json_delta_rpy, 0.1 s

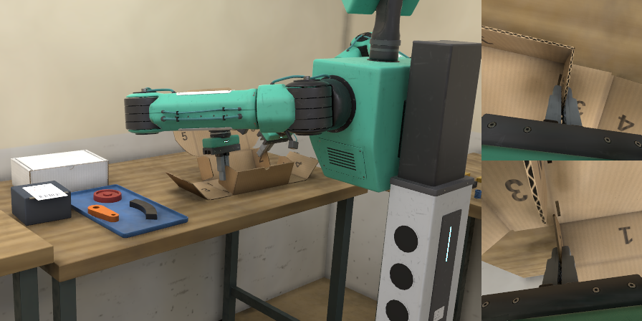R 578 -116 75, 61 0 -80, 1 100 1, 2. L 496 122 51, -19 -1 -98, 1 100 -1, 3. Base. Camera -840 1307 571, 71 -66 -25, -67 -74 5

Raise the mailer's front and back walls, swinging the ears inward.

{"right": {"position": {"x": -1.4, "y": 0.3, "z": -0.5}, "rotation": {"roll": -0.1, "pitch": -1.2, "yaw": -0.1}, "grip": 0.00}, "left": {"position": {"x": 0.8, "y": -0.2, "z": -1.3}, "rotation": {"roll": -0.1, "pitch": -0.1, "yaw": 0.0}, "grip": 0.00}, "base": {"forward": 0.3, "left": 0.0, "turn_left": 0.0}}
